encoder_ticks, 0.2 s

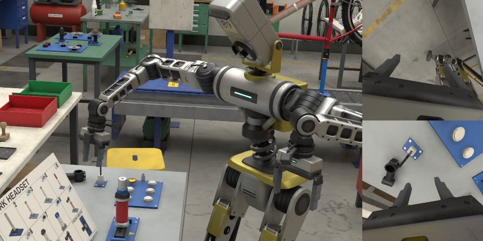R joints 57 87 -82 94 86 -57 -6, 373 -501 845, 14 1 -99, -24 97 -2, 60. L joints 136 94 -124 126 -85 102 -146, 300 380 1032, 0 0 -100, 0 -100 0, 110. Torso joints 437. Base. Camera 1401 1160 1662, -63 -71 -31, -76 65 5
2700,3036,1113,3114,3028,1398,1976,60,3599,3119,640,3487,1082,3207,385,110,437,0,0,2048

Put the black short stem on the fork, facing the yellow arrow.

2727,2998,1091,2953,3091,1340,2065,60,3599,3119,640,3487,1082,3207,385,110,437,0,0,2048
